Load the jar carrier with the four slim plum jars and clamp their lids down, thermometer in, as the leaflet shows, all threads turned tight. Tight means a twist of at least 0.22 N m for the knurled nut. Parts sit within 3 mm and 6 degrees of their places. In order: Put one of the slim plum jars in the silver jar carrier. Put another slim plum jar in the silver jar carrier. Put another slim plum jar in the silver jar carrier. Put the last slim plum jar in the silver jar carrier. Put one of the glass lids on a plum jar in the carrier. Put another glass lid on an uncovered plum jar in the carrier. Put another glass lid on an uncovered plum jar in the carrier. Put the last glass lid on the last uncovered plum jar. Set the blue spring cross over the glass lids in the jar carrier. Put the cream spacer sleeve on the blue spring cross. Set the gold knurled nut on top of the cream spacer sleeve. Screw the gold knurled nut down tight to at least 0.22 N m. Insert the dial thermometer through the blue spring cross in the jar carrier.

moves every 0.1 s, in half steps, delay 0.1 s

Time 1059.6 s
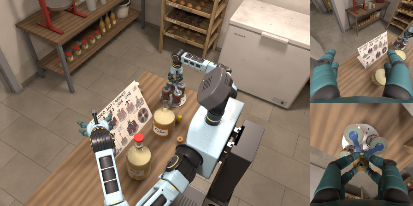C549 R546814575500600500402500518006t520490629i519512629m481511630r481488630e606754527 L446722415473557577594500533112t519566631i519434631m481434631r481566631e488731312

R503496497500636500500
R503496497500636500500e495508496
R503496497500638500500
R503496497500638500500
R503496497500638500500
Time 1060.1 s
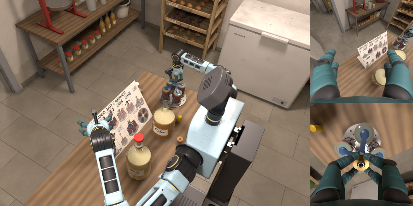C549 R546814576500600500466500594006t520490629i519512629m481511630r481488630e606756527 L446722415473557577594500533112t519566631i519434631m481434631r481566631e488730312

R503496497502638501500
R501496496503638500500
R501496496503638500500
R501496496500638500500
R501496496500638500500
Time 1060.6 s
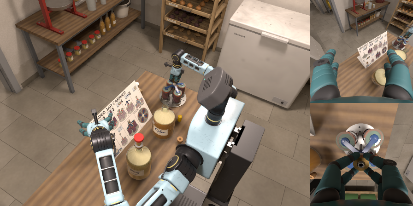C549 R547814575500600500563500577006t520490629i519512629m481511630r481488630e604760525 L447722415473557577594500533112t519566631i519434631m481434631r481566631e488730312

R501496496500638500500e488518493
R500496497500630500500
R501496498500592500500
hold
R501496498
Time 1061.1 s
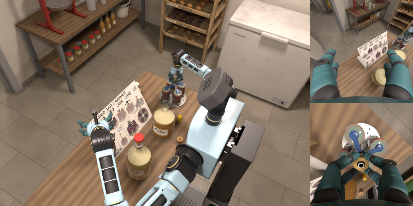C549 R547814575500600499600500499006t520490629i519512629m481511630r481488630e602764523 L447722415473557577594500533112t519566631i519434631m481434631r481566631e488731312

R501496498503502500500t498510496i500483492m500482491r500519491
Rt498509496i500484492
hold
R501496498500500500500m500482491r500519491
Rt499509496i500484492m500483491r500518491
